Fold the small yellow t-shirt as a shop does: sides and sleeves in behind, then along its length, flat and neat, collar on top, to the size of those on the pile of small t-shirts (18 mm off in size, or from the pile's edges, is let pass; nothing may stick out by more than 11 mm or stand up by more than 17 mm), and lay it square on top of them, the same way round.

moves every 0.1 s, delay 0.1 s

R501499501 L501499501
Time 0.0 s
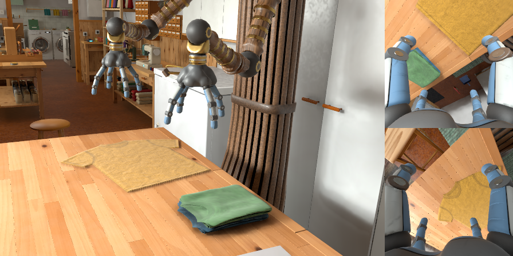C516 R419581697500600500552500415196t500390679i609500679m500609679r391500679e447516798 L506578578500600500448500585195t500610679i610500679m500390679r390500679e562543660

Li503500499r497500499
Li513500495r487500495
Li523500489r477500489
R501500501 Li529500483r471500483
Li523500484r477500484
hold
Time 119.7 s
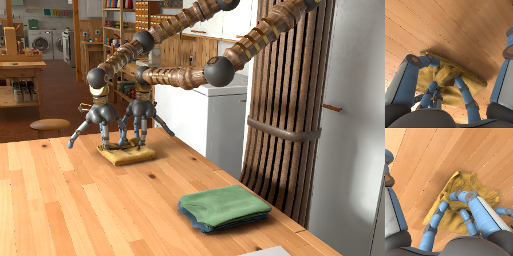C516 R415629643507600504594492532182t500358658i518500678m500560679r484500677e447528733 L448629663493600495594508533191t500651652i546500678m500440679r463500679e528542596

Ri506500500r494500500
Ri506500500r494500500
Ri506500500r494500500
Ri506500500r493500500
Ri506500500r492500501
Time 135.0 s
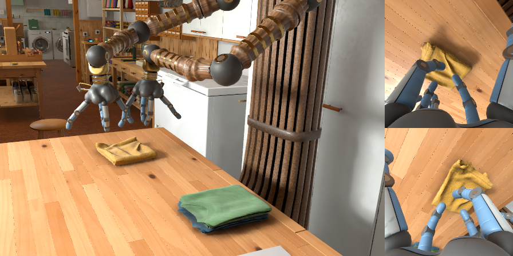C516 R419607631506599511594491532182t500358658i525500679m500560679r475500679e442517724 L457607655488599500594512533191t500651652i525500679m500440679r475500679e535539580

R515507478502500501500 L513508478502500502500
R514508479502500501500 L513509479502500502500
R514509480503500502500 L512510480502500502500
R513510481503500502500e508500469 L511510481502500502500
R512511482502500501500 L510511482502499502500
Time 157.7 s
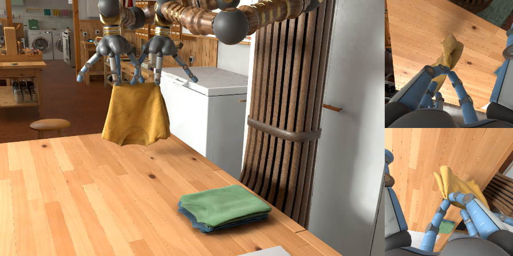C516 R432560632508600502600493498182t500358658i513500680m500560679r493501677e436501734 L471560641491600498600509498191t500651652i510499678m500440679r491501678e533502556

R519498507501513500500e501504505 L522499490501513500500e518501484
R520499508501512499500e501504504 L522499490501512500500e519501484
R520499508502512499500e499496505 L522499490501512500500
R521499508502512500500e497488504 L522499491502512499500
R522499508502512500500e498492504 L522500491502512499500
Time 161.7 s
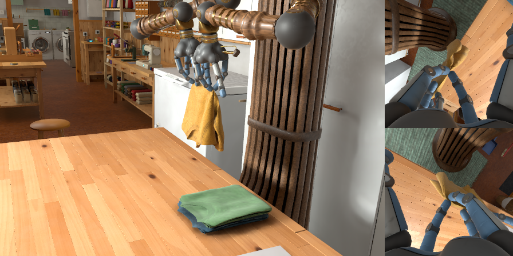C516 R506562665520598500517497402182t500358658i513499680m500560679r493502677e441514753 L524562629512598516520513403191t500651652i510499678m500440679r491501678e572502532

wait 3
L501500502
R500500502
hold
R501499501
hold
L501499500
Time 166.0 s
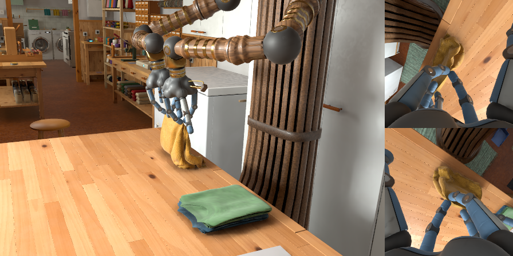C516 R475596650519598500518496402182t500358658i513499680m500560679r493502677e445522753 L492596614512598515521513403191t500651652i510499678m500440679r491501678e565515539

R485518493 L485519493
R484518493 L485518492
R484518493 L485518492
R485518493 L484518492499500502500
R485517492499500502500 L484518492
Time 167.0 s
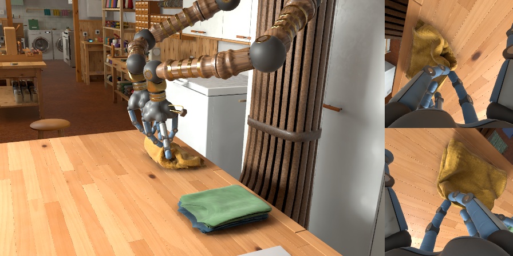C516 R457616642517599499518496402182t500358658i513499680m500560679r493502677e447528745 L475616606509599514520512403191t500651652i510499678m500440679r491501678e557521547

R484516492e500502490 L484516491
R483516493499500502500 L484516492499499502500
R483515492499500503500 L484515492499499503500
R485515492 L484515492499500503500
R486513493499500502500 L486513493
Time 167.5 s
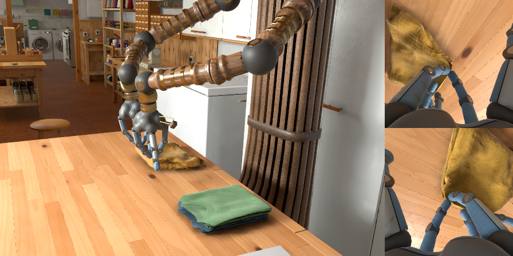C516 R448625637513599497518495402182t500358658i513499680m500560679r493502677e448530740 L465625601506599513520511403191t500651652i510499678m500440679r491501678e552524551

R487511494 L487511494499500501500
R489510494 L488509494
R490509495 L489508495
R491507496 L491507495
R492505496 L493506496
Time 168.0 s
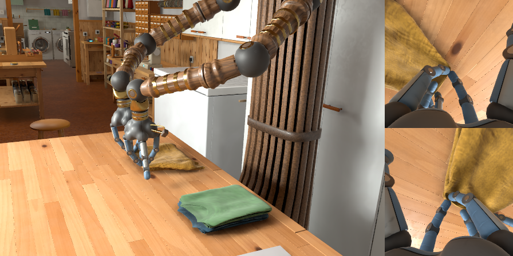C516 R441631634512599497518495402182t500358658i513499680m500560679r493502677e449531735 L458631598505599512520511403191t500651652i510499678m500440679r491501678e547526556

R494503497 L495504497
R496502498 L496503498
R497502499 L497502499e495497504
L498501500500500501500
R500500500
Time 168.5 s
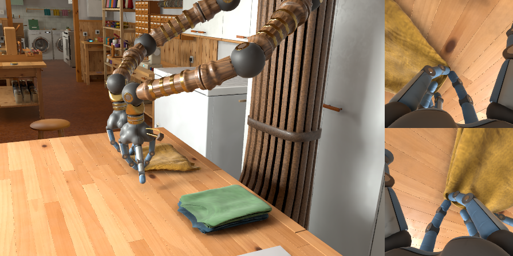C516 R438633632512599497518494402182t500358658i513499680m500560679r493502677e449531733 L455633596504599512520511403191t500651652i510499678m500440679r491501678e545526558

hold
hold
hold
Li506501501r494499501
hold
Li506501501
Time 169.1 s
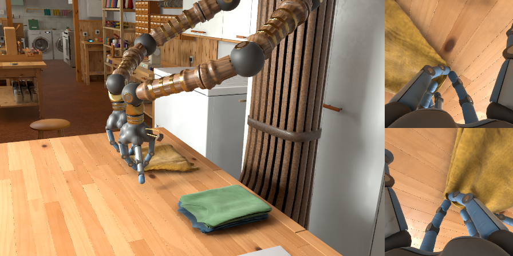C516 R437633632512599497518494402182t500358658i513499680m500560679r493502677e449531733 L455633596504599512520511403191t500651652i512500678m500440679r488501678e545526558

Li506500501r494499501
Li506500500r494500500
Li506500500r494500500
Li505500500r494500500
Li504500501r494500500
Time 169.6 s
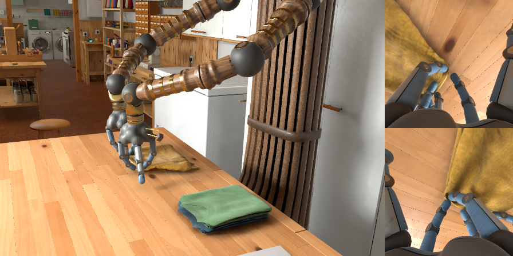C516 R437633632512599497518494402182t500358658i513499680m500560679r493502677e449531733 L455633596504599512520511403191t500651652i520500678m500440679r480500678e545526558

Lr494500500
Lr494500500
Lr494500500
Lr493500500
Ri506501501r494498501 Lr492500501
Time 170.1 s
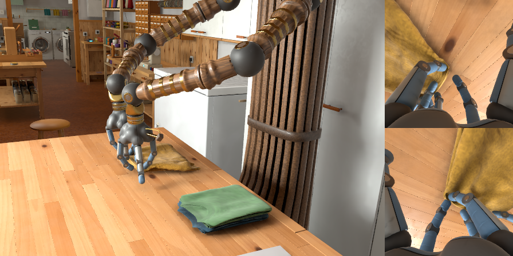C516 R437633632512599497518494402182t500358658i513499680m500560679r493502677e449531733 L455633596504599512520511403191t500651652i522500679m500440679r471500678e545526558

hold
Rr494499501
Ri506500501r494500501
Ri506500500r494500501
Ri506500500r494500500
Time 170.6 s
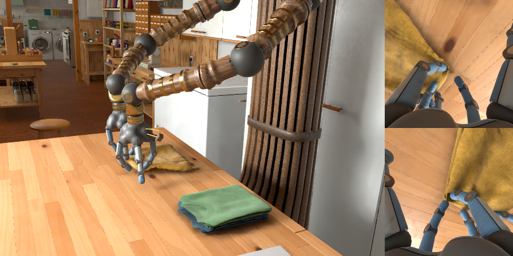C516 R437633632512599496518494402182t500358658i520500681m500560679r485500678e449531733 L455633596504599512520511403191t500651652i522500679m500440679r466500679e545526558

Rr494500500
Ri501500499r494500500
Ri499500498r494500500
Rr494500500
Rr494500500
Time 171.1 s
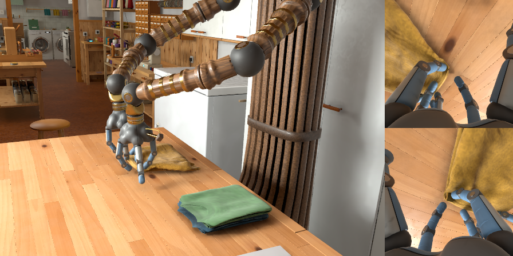C516 R437633632512599496518494402182t500358658i522500679m500560679r476500677e449531733 L455633596504599512520511403191t500651652i522500679m500440679r466500679e545526558

Rr493500501
Rr492500501
Rr493500501
R501499500r495500501 L501499500
R501497500 L502497500
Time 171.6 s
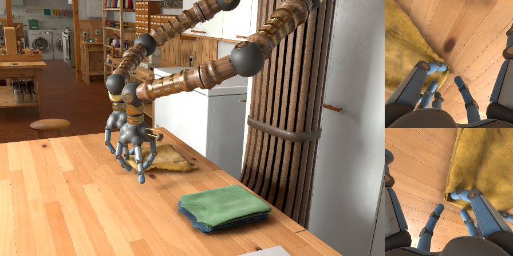C516 R437633632512599496518494402182t500358658i522500679m500560679r467500679e449531733 L455633596504599512520511403191t500651652i522500679m500440679r466500679e545526558

R501494500499501500500 L502493500
R501488501e496494501 L501488500
R501483501 L501483500
R500479500 L501478500
R501476500500499500500 L501475500
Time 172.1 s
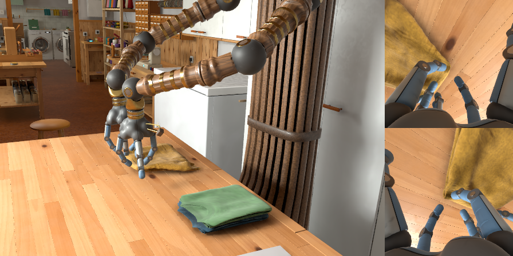C516 R437625632512599495518493402182t500358658i522500679m500560679r466500679e447528735 L455624596504599512520511403191t500651652i522500679m500440679r466500679e546523555

R501475501 L502476500
R503476501 L503477501e499488494
R507478503500500500500 L507478503
R510479504500500501500e495490504 L510478505499500501500
R514479506e496490506 L514479506
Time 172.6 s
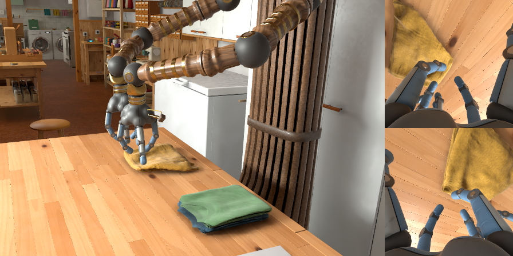C516 R439614633510599495518493402182t500358658i522500679m500560679r466500679e444523739 L457613597503599511520510402191t500651652i522500679m500440679r466500679e549517550

R518479508e497493508 L517480508
R521481510500500501500e498495511 L521481510500500500500
R523483512499500501500 L524482512500500501500
R527484513499500501500 L527483513500500501500
R530485514500500501500 L530485514500501501500
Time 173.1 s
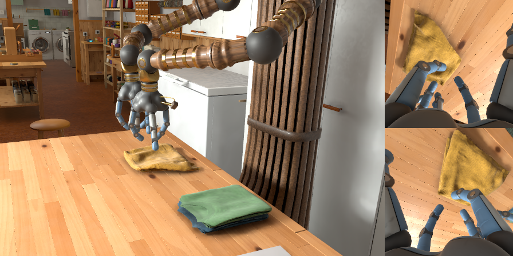C516 R452603639508599494518492402182t500358658i522500679m500560679r466500679e443521747 L470602603500600510519510402191t500651652i522500679m500440679r466500679e557514543

R534487516500500501500 L533487516499501501500e516497490
R535489517499500502500 L535489517499500501500e516497491
R536491517 L535491517499500502500e517500492
R534493516500500501500 L534493517e515502494
R529495514500500501500 L530496514500500501500e512503496
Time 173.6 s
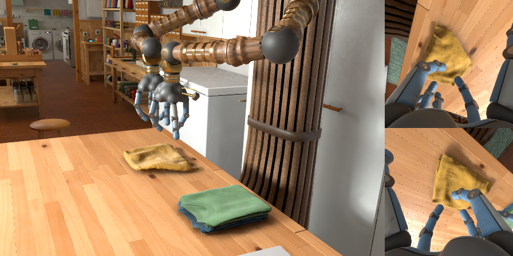C516 R471597648504600492518491402182t500358658i522500679m500560679r466500679e445522755 L488597612497600508519508402191t500651652i522500679m500440679r466500679e567513538

R523497511500499501500 L523498511e509502497
R516499508 L516499508500500500500
R510500505500500500500 L510499505
R505500503
hold
